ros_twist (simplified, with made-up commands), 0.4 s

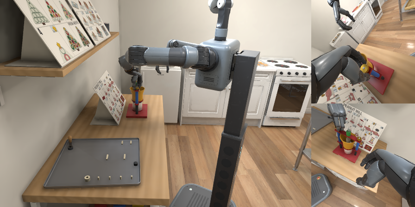R 514 -255 274, -32 13 -94, 83 51 -21, 40, tips 17 18 124, 26 75 125, 6 75 124, -15 75 121. L 559 54 228, 0 0 -100, -1 100 0, 30, tips 17 -20 123, 25 -68 125, 6 -66 124, -14 -42 56. Base. Camera -257 1271 739, 44 -81 -40, -87 -49 3

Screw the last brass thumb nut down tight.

right_twist: {linear: {x: 0.000, y: 0.000, z: 0.000}, angular: {x: 0.00, y: 0.00, z: 0.00}}
right_gripper: {position: 0.040}
right_thumb: {thumb_x: 0.000, thumb_y: 0.000, thumb_z: 0.000}
right_index: {index_x: 0.000, index_y: 0.000, index_z: 0.000}
right_middle: {middle_x: 0.000, middle_y: 0.000, middle_z: 0.000}
right_ring: {ring_x: 0.000, ring_y: 0.000, ring_z: 0.000}
left_twist: {linear: {x: 0.001, y: 0.002, z: -0.001}, angular: {x: 0.00, y: 0.03, z: 1.23}}
left_gripper: {position: 0.030}
left_thumb: {thumb_x: -0.002, thumb_y: -0.002, thumb_z: 0.000}
left_index: {index_x: 0.001, index_y: -0.004, index_z: 0.000}
left_middle: {middle_x: 0.000, middle_y: -0.008, middle_z: -0.002}
left_ring: {ring_x: 0.000, ring_y: 0.003, ring_z: 0.013}
cmd_vel: {linear: {x: 0.000, y: 0.000}, angular: {z: 0.000}}
